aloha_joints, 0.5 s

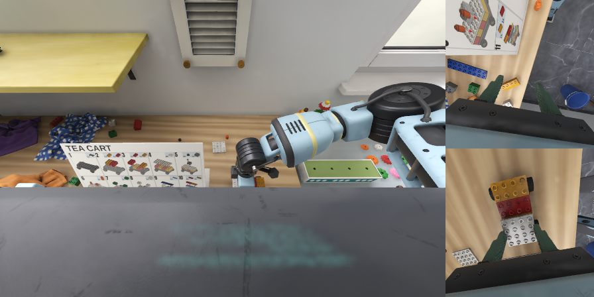R joints 98 23 -116 117 -109 67 10, 317 -71 74, 0 1 -100, -100 -1 0, 57. L joints 89 112 -105 127 -104 65 -72, 198 518 125, 0 0 -100, -100 0 0, 67. Torso joints 492. Base. Head 0 57. Camera 115 0 623, 55 0 -84, 0 -100 0
[1.552, 1.955, -1.825, 2.219, -1.808, 1.127, -1.262, 0.61, 1.704, 0.394, -2.032, 2.049, -1.906, 1.165, 0.168, 0.52, 0.492, 0.000, 0.000, 0.000, 0.001, 0.994]

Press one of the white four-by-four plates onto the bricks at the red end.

[1.555, 1.955, -1.819, 2.221, -1.806, 1.131, -1.261, 0.61, 1.690, 0.389, -2.044, 2.030, -1.916, 1.159, 0.162, 0.38, 0.491, 0.000, 0.000, 0.000, 0.002, 0.992]
